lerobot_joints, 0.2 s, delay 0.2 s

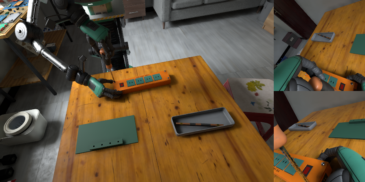R joints 40 35 -66 84 103 -19 4, 475 31 705, -24 80 -55, 96 28 -1, 68, tips 15 7 125, 24 91 125, 6 90 125, -10 43 56, -22 42 51. L joints 121 6 -118 101 87 -95 143, 457 22 895, -2 4 -100, -57 -82 -2, 24, tips 16 -28 124, 23 -65 125, 6 -67 126, -10 -43 56, -21 -38 54. Torso joints 218. Base. Camera 969 127 1237, -64 1 -77, 13 99 -10
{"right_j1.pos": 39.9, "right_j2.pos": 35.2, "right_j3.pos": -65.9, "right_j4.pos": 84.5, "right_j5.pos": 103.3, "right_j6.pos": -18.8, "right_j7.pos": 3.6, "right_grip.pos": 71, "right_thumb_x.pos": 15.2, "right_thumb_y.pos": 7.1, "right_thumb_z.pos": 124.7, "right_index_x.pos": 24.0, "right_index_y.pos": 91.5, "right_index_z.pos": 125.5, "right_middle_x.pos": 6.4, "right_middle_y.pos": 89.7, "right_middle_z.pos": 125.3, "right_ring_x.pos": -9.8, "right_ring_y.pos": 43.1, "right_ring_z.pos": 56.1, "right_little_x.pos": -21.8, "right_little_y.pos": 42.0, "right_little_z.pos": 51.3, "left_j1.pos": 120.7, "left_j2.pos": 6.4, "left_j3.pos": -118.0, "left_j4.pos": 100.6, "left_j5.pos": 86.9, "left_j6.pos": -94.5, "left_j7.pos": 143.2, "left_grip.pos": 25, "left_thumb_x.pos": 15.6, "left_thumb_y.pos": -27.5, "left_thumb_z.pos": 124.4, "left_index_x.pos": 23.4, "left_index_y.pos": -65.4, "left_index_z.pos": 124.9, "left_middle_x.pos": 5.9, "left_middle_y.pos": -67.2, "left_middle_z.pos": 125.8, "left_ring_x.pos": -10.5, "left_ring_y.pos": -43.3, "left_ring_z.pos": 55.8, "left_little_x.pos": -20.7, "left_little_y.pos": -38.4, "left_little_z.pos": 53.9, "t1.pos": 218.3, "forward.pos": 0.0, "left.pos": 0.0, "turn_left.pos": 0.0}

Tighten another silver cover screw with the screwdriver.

{"right_j1.pos": 40.1, "right_j2.pos": 35.3, "right_j3.pos": -65.9, "right_j4.pos": 84.7, "right_j5.pos": 103.2, "right_j6.pos": -19.0, "right_j7.pos": 3.8, "right_grip.pos": 56, "right_thumb_x.pos": 16.8, "right_thumb_y.pos": 36.2, "right_thumb_z.pos": 121.4, "right_index_x.pos": 22.8, "right_index_y.pos": 75.6, "right_index_z.pos": 125.3, "right_middle_x.pos": 6.4, "right_middle_y.pos": 74.5, "right_middle_z.pos": 123.2, "right_ring_x.pos": -10.0, "right_ring_y.pos": 42.5, "right_ring_z.pos": 55.7, "right_little_x.pos": -21.4, "right_little_y.pos": 41.9, "right_little_z.pos": 51.3, "left_j1.pos": 124.3, "left_j2.pos": 22.0, "left_j3.pos": -120.8, "left_j4.pos": 121.0, "left_j5.pos": 61.4, "left_j6.pos": -72.2, "left_j7.pos": 110.6, "left_grip.pos": 9, "left_thumb_x.pos": 16.9, "left_thumb_y.pos": -54.4, "left_thumb_z.pos": 115.1, "left_index_x.pos": 21.6, "left_index_y.pos": -53.6, "left_index_z.pos": 120.9, "left_middle_x.pos": 5.7, "left_middle_y.pos": -52.2, "left_middle_z.pos": 119.9, "left_ring_x.pos": -10.6, "left_ring_y.pos": -43.4, "left_ring_z.pos": 55.5, "left_little_x.pos": -19.8, "left_little_y.pos": -38.4, "left_little_z.pos": 54.0, "t1.pos": 217.6, "forward.pos": 0.0, "left.pos": 0.0, "turn_left.pos": 0.0}
